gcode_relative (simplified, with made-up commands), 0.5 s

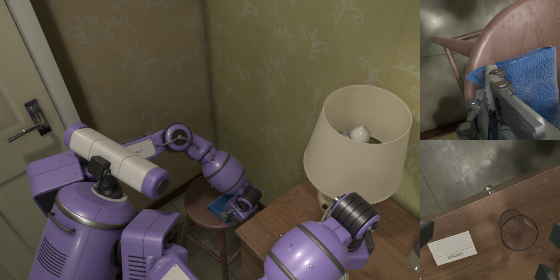R 333 -590 1004, -3 4 -100, 77 64 0, 128. L 582 -110 477, 6 37 -93, 13 92 38, 5. Camera -132 -687 1947, 50 46 -74, 62 -78 -7

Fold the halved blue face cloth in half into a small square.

T1 G91 G1 X0.1 Y0.1 Z0.0 A0.0 B0.0 C0.0 S128.0
T2 G91 G1 X0.5 Y8.6 Z1.9 A-0.2 B0.0 C0.0 S4.6
